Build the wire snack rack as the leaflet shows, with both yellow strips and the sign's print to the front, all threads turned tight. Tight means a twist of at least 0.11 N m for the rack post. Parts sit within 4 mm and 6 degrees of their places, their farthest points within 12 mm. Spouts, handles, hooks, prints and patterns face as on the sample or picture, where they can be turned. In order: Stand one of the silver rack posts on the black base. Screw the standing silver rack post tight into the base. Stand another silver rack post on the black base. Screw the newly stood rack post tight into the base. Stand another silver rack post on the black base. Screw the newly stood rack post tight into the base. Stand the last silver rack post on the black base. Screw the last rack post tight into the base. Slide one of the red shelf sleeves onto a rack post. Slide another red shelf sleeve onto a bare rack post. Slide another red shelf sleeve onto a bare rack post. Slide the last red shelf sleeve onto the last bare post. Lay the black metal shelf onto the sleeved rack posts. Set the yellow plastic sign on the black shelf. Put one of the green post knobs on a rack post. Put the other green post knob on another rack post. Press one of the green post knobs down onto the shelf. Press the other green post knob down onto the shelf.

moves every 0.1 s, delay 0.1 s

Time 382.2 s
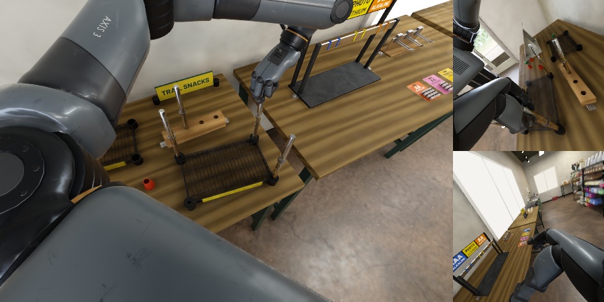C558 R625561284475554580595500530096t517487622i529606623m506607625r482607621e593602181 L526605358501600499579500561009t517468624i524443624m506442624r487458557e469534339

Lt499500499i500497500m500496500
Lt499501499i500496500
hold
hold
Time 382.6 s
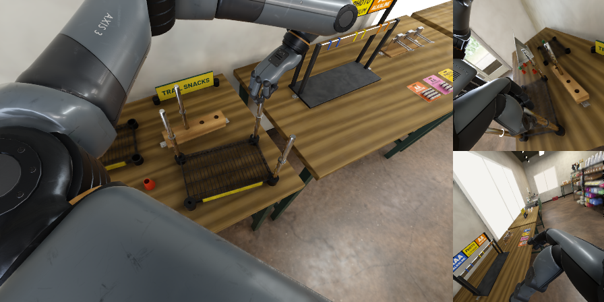C558 R625561284475554580595500530096t517487622i529606623m506607625r482607621e593602181 L526605358500600500584500555016t516470623i525438624m506437624r487458557e470533339

L500500500500477500500
L500501500500454499500e490502502
L498501501499446499500
L498499501499445498500e471496502
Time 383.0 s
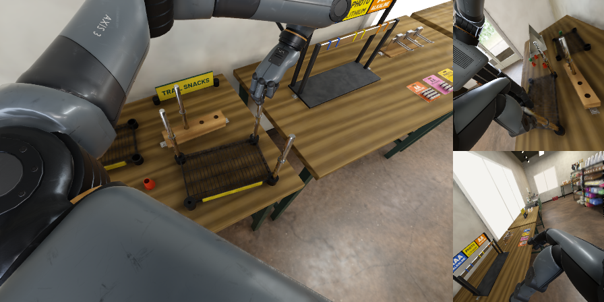C558 R625561284475554580595500530096t517487622i529606623m506607625r482607621e593602182 L526605358500600500553500585017t516471623i525437624m506437624r487458557e465534340

L498499500500445498500i500499500m500499500r500501503
L499499499500445499500r500501505
L499499499499445499500t501500501m500499501r500501505e455490495
L499499500499445498500r500501506
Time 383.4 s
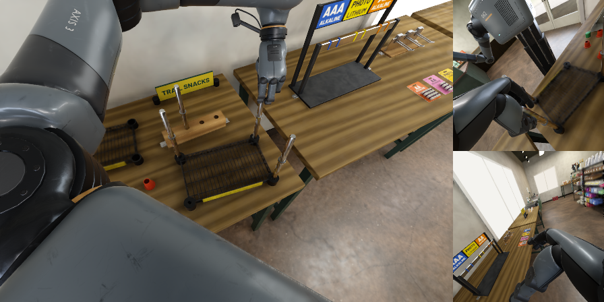C558 R625561284475554580595500530096t517487622i529606623m506607625r482607621e594602181 L526605358499600501485499599018t516471623i525436624m506436624r487459560e454533340

L500499500500444498500i500499500r500501505e453482486
L500500499500445498500
L500499499500449497500e467477482
L501499499500453497500
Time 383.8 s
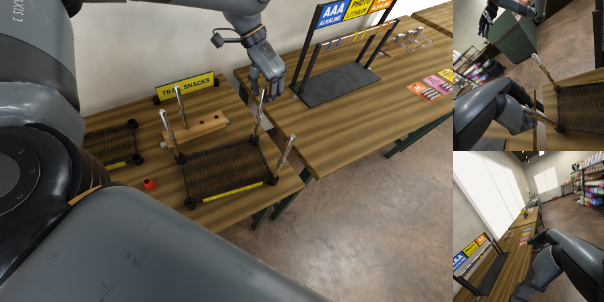C558 R625561284475554580595500530096t517487622i529606623m506607625r482607621e594602181 L526605358499600500412499548019t517471624i525435624m506436625r487460566e432523333

L502498498500462498500
L502499497500473498500e496478488
L502499499500480498500
L502499499500482499500
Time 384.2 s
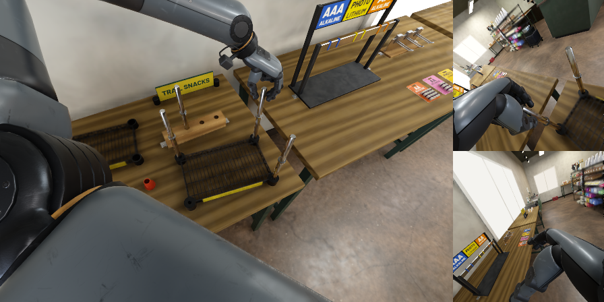C558 R625561284475554580595500530096t517487622i529606623m506607625r482607621e593602182 L526605358500600500400500499019t517471624i525435624m506436625r487460566e429514328

L501500499500482499500
L500500499500482499500e507483493
L500500497499480500500e491505499
L500501498499476500500e479526505
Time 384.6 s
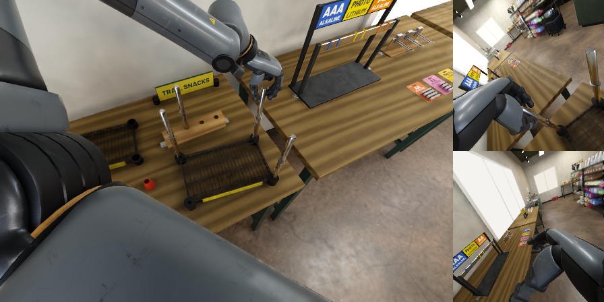C558 R625561284475554580595500530096t517487622i529606623m506607625r482607621e593602182 L526605358500600500404500472019t517471624i525435624m506436625r487460566e431508326

L499500503500472499500e479532507
L499499504500470499500e486528507
L500499502500463499500
L501499500500454498500
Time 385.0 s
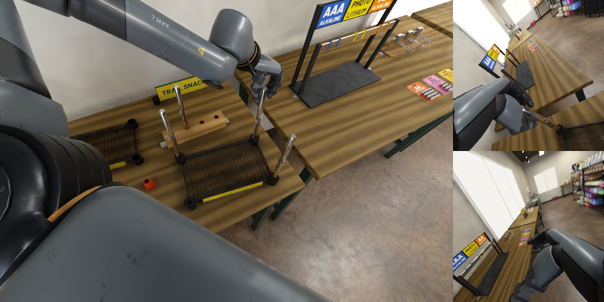C558 R625560283475554580595500530096t517487622i529606623m506607625r482607621e594602181 L527605358499600499424499435019t517471624i525435624m506436625r487460566e426519328

L503499499500448498500e532500514
L503499499499445499500
L502499501499445499500e551494513
L501501501499446499500t500498500m500502500
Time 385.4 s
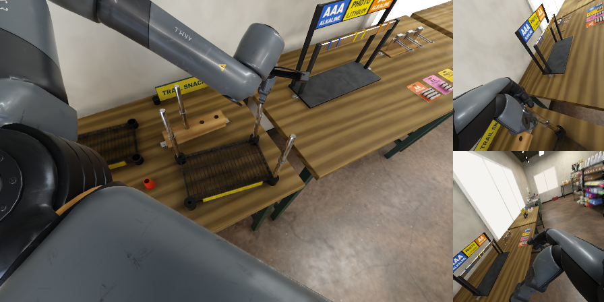C558 R625560284475554580595500530096t517487622i529606623m506607625r482607621e594602182 L527605358501600499482500402019t517471624i525435624m506436625r487460566e436520333

L501500500499445500500t500494500i500503501m500505500
L500500499499446500500m500505500e548503504
L501500499499461500500t500495500i500505500m500506500
L501500499499483501500t500500499i499507500m500506500
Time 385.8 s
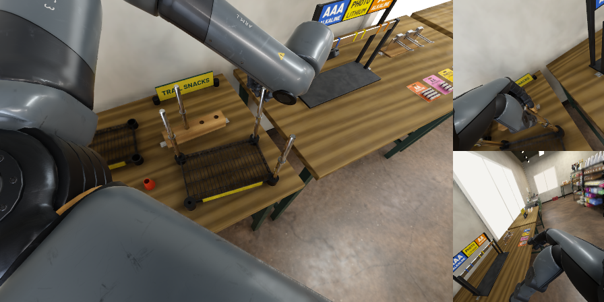C558 R625561284475554580595500530096t517487622i529606623m506607625r482607621e594602182 L527605358501600500558500419012t517467624i525437625m506440625r487460566e456520336

Lm500501499
Lt500496499i500502499m500504498
L501501499500501500500t501485496i500504497m500507496r500499499
L501500499500516500500t502476492i499509496m500511495r500500497
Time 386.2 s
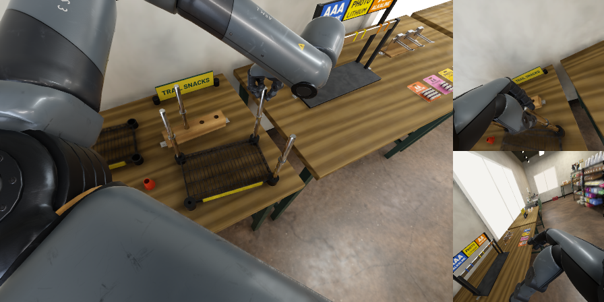C558 R625560284475554580595500530096t517487622i529606623m506607625r482607621e594602181 L527605358500600500570500429010t517468624i524442625m506441625r487460566e461520336

L501500499500538501500t502480493i499509497
L500500499501551501500r500500497e460494496
L499500499501555501500t503479492i499510496m500512494r500500497
L500500499501554501500t503476491i499512496m500514494r500500497
